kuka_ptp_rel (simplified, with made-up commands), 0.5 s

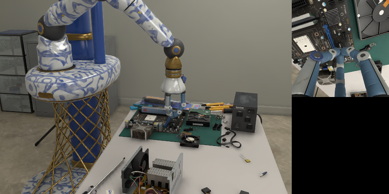R joints -61 58 32 90 -41 44 70, 129 509 49, 1 0 -100, 75 66 1, 3, tips 0 -9 147, 9 5 147, -8 4 147. Torso joints 469. Camera 1198 653 497, -92 -21 -33, -22 98 -1

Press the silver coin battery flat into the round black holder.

PTP_REL {A1 -0.90, A2 2.27, A3 -1.47, A4 -0.64, A5 -0.91, A6 -1.95, A7 0.55}
GRIP(0.0)
